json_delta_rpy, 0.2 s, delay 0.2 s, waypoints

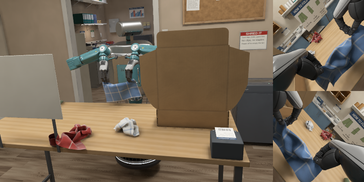R 455 -75 190, -3 -1 -100, 99 13 -3, 0, tips 15 50 120, 22 52 125, 4 53 124. L 452 106 190, -3 0 -100, -99 14 3, 0, tips 18 -45 122, 20 -58 125, 6 -56 124. Base. Camera 1922 568 536, -93 -27 -27, -26 96 -7

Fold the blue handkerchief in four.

{"right": {"position": {"x": -52.4, "y": -2.3, "z": -13.5}, "rotation": {"roll": -1.1, "pitch": 9.6, "yaw": -0.1}, "thumb": {"thumb_x": 5.1, "thumb_y": 24.1, "thumb_z": -14.3}, "index": {"index_x": -3.0, "index_y": -20.8, "index_z": -11.6}, "middle": {"middle_x": 0.5, "middle_y": -8.5, "middle_z": -4.8}}, "left": {"position": {"x": -52.8, "y": 1.6, "z": -13.2}, "rotation": {"roll": 1.6, "pitch": 9.4, "yaw": 0.2}, "thumb": {"thumb_x": 1.9, "thumb_y": -27.7, "thumb_z": -15.4}, "index": {"index_x": -0.1, "index_y": 25.2, "index_z": -12.4}, "middle": {"middle_x": -0.3, "middle_y": 10.7, "middle_z": -5.6}}, "base": {"forward": 0.1, "left": -0.3, "turn_left": 0.0}}
